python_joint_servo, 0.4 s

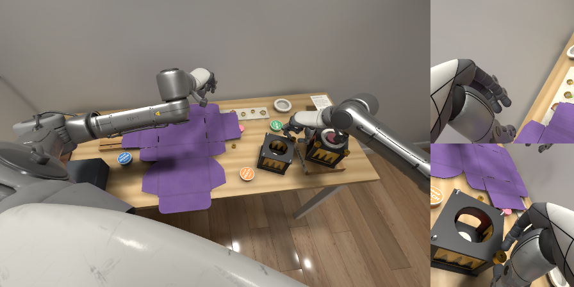R joints 49 39 -57 97 75 -57 -24, 625 -66 908, 1 -2 -100, 16 99 -1, 11, tips 17 31 122, 18 70 123, 7 47 76, -11 44 69. L joints 21 55 -41 121 8 -62 59, 631 286 992, 31 3 -95, -95 9 -31, 27, tips 15 -29 134, 26 -72 136, 7 -72 135, -11 -44 71. Torso joints 824. Base. Head 24 56. Camera 121 29 1510, 51 23 -83, 40 -92 0
right.servo_j([0.859, 0.676, -1.001, 1.694, 1.312, -1.002, -0.427])
right.gripper.move(0.011)
right.move_thumb(0.017, 0.031, 0.122)
right.move_index(0.018, 0.070, 0.123)
right.move_middle(0.007, 0.047, 0.076)
right.move_ring(-0.011, 0.044, 0.069)
left.servo_j([0.369, 0.957, -0.707, 2.114, 0.134, -1.085, 1.036])
left.gripper.move(0.027)
left.move_thumb(0.015, -0.029, 0.134)
left.move_index(0.026, -0.072, 0.136)
left.move_middle(0.007, -0.072, 0.135)
left.move_ring(-0.011, -0.044, 0.071)
torso.move(0.824)
base.move(0.000, 0.000, 0.000)
head.move(0.415, 0.977)

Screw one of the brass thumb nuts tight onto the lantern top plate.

right.servo_j([1.048, 0.507, -1.011, 1.280, 1.767, -1.447, -1.422])
right.move_middle(0.007, 0.047, 0.080)
right.move_ring(-0.011, 0.044, 0.070)
left.servo_j([0.367, 0.957, -0.707, 2.114, 0.132, -1.083, 1.036])
left.move_index(0.026, -0.072, 0.135)
left.move_middle(0.007, -0.071, 0.135)
torso.move(0.825)
head.move(0.413, 0.977)
